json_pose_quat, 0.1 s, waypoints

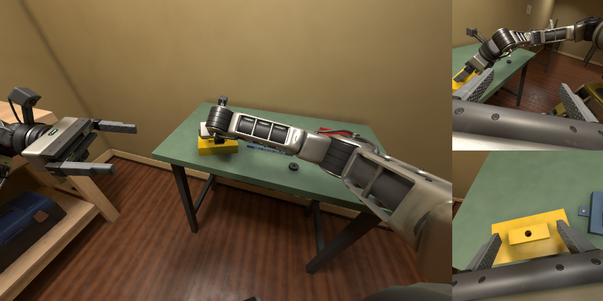R 615 -135 69, 70 -12 -70, -17 -99 0, 95. L 429 110 215, -21 -97 -15, -97 22 -5, 110. Camera 121 -24 423, 73 -21 -65, -28 -96 0
{"right": {"position": [0.615, -0.135, 0.069], "rotation": [0.033, 0.919, -0.078, 0.385], "gripper": 0.095}, "left": {"position": [0.429, 0.110, 0.215], "rotation": [0.496, 0.462, -0.602, 0.421], "gripper": 0.110}}

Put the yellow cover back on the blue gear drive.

{"right": {"position": [0.620, -0.136, 0.059], "rotation": [0.034, 0.918, -0.083, 0.386]}, "left": {"position": [0.429, 0.109, 0.215]}}
